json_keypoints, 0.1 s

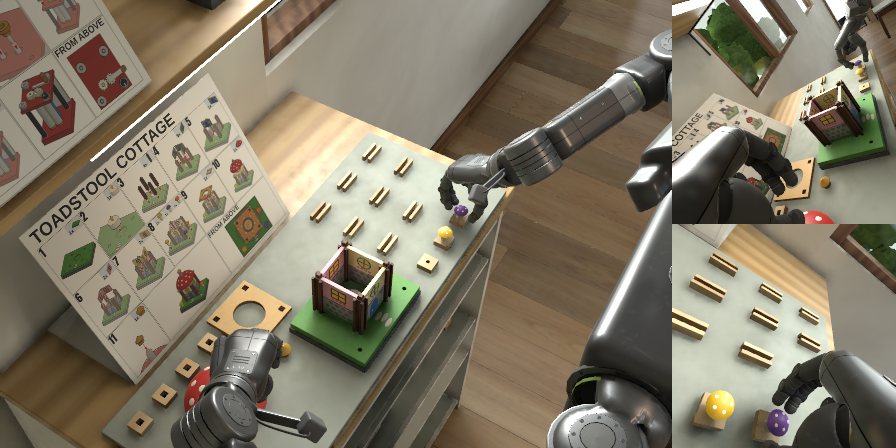R 386 -266 905, 0 0 -100, 97 -26 0, 32, tips 15 23 124, 23 70 125, 6 70 125, -9 40 66, -21 39 60. L 429 254 1043, 13 -28 -95, -40 86 -31, 20, tips 15 -29 124, 24 -64 125, 6 -65 125, -10 -41 66, -21 -39 60. Base. Camera 41 686 2014, 35 -55 -76, -84 -54 0
{"right": {"points": [386.0, -266.0, 1024.9, 360.5, -259.6, 904.9, 410.9, -273.2, 904.9], "thumb": [15.1, 23.2, 124.4], "index": [23.5, 70.2, 125.4], "middle": [6.4, 70.5, 125.3], "ring": [-9.4, 39.8, 65.5], "little": [-20.8, 39.3, 59.6]}, "left": {"points": [413.4, 288.0, 1156.8, 421.3, 271.2, 1036.5, 437.4, 236.5, 1049.1], "thumb": [15.2, -29.2, 124.5], "index": [23.9, -64.4, 125.2], "middle": [6.2, -64.6, 125.1], "ring": [-9.8, -40.6, 65.6], "little": [-21.5, -39.1, 59.5]}, "base": [0.0, 0.0, 0.000]}

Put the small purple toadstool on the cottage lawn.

{"right": {"points": [385.9, -266.2, 1025.3, 362.7, -260.3, 905.4, 408.7, -272.8, 905.3], "thumb": [15.1, 26.7, 124.4], "index": [23.5, 66.7, 125.4], "middle": [6.4, 67.0, 125.3], "little": [-20.6, 39.3, 59.7]}, "left": {"points": [413.4, 287.9, 1156.7, 421.3, 271.2, 1036.5, 437.4, 236.4, 1049.1], "thumb": [14.9, -28.9, 124.1], "index": [23.9, -64.5, 125.1], "middle": [6.1, -64.8, 125.5], "ring": [-9.9, -40.8, 65.2], "little": [-21.3, -39.3, 58.8]}, "base": [0.1, 0.0, 0.000]}
